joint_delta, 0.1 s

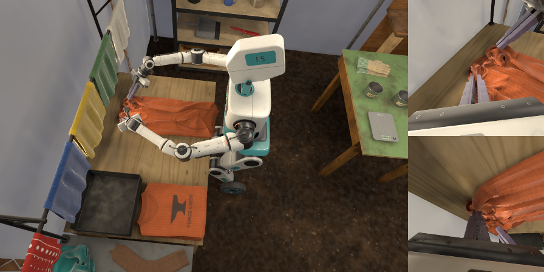R joints 74 20 -63 48 86 -55 -31, 739 -95 858, 46 52 -72, -75 66 0, 3. L joints 79 20 -79 49 -85 48 -26, 736 68 856, 47 -51 -72, -74 -67 0, 8. Torso joints 281. Base. Camera 264 866 2304, -1 -46 -89, -99 -9 6

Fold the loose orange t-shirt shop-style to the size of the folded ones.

R481489513476503538502501 L475495514481510463495499
